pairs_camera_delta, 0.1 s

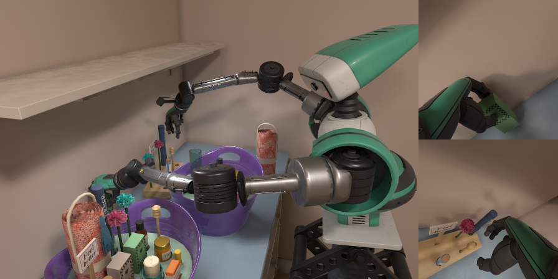R -149 -28 1321, 2 93 38, -52 -31 80, 48, tips 15 15 125, 24 78 126, 6 78 126, -10 40 66, -22 39 60. L -354 204 1046, -31 82 47, 87 45 -20, 30, tips 15 -24 124, 24 -68 125, 6 -68 125, -10 -40 60, -21 -40 54. Base. Camera 684, -2 -93 -37

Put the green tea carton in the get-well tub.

R: position x=+0 y=+0 z=+0 grip=+1 thumb thumb_x=+0 thumb_y=+0 thumb_z=+0 index index_x=+0 index_y=+0 index_z=+0 middle middle_x=+0 middle_y=+0 middle_z=+0 little little_x=+0 little_y=+0 little_z=+0 | L: position x=+0 y=+0 z=+0 grip=-14 thumb thumb_x=+1 thumb_y=-10 thumb_z=-2 index index_x=-1 index_y=+4 index_z=+0 middle middle_x=+0 middle_y=+4 middle_z=-1 ring ring_x=+0 ring_y=-1 ring_z=-2 little little_x=+0 little_y=-1 little_z=-2 | base forward=+0 left=+0 turn_left=+0.0
